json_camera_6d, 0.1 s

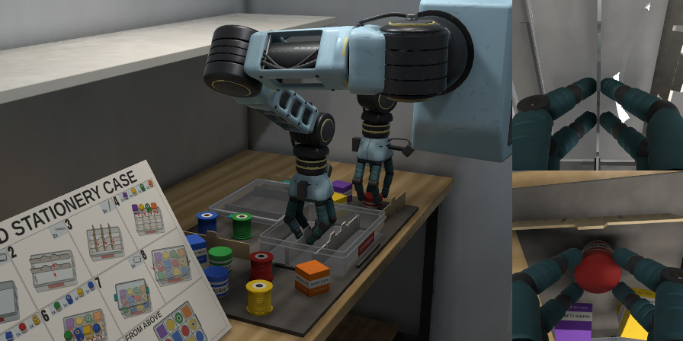R 262 51 1584, 1 95 30, -54 25 -80, 26, tips 19 -21 131, 19 21 131, -19 22 131, -19 -22 131. L 107 129 1412, 0 95 30, 88 14 -45, 1, tips 19 9 130, 19 -8 131, -19 -8 131, -19 9 131. Base. Camera 580, -1 -95 -30
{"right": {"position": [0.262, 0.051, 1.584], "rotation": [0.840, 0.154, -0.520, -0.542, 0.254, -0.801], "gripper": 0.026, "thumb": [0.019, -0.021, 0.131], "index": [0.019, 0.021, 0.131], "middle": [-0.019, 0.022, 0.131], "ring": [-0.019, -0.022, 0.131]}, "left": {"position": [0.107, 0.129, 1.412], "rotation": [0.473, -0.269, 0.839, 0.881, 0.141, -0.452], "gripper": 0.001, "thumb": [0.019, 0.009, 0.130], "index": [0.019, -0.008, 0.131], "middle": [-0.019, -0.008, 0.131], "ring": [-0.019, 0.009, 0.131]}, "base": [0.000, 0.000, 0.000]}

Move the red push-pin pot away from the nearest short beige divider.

{"right": {"position": [0.262, 0.044, 1.582], "rotation": [0.840, 0.154, -0.520, -0.542, 0.254, -0.801], "gripper": 0.011, "thumb": [0.019, -0.019, 0.131], "index": [0.019, 0.018, 0.130], "middle": [-0.019, 0.020, 0.131], "ring": [-0.019, -0.020, 0.131]}, "left": {"position": [0.107, 0.118, 1.409], "rotation": [0.473, -0.269, 0.839, 0.881, 0.141, -0.452], "gripper": 0.009, "thumb": [0.019, 0.014, 0.130], "index": [0.019, -0.011, 0.131], "middle": [-0.019, -0.011, 0.131], "ring": [-0.019, 0.013, 0.131]}, "base": [0.000, 0.000, 0.000]}
